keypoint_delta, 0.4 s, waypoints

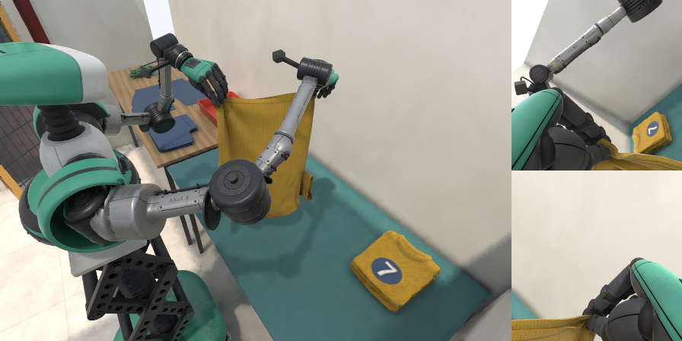R 161 371 778, -4 89 45, 53 -36 76, 0, tips 13 42 124, 21 48 125, 5 52 127, -12 47 122, -28 49 109. L -118 368 721, 51 85 -11, -57 44 70, 0, tips 15 -40 125, 22 -51 126, 6 -49 127, -12 -47 122, -28 -49 109. Base. Camera 1717, -1 66 75, 100 2 0

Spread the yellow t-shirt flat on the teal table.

R501498486499499502500498502t508536480i498480490m500486493r500501500l500500500 L500498486500500503500500502t505461479i497521489m499513493r500500500l500499500 B502504500
